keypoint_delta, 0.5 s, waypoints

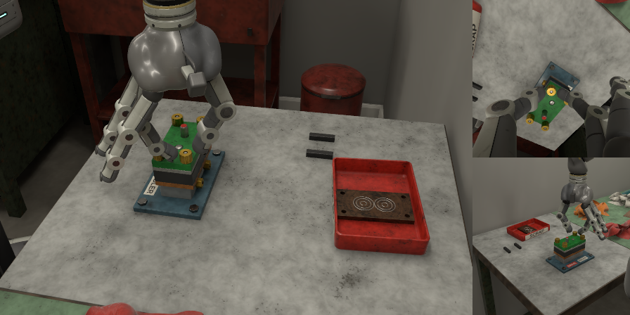R -81 403 567, 0 100 0, -95 0 -31, 20, tips 0 -23 175, 30 107 170, 0 21 178, -30 107 171. Base. Camera 512, -2 60 80, 100 3 0

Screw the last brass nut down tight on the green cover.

R500504499465501523535500479t500503500i500517487m500496500r500517486 B500500500
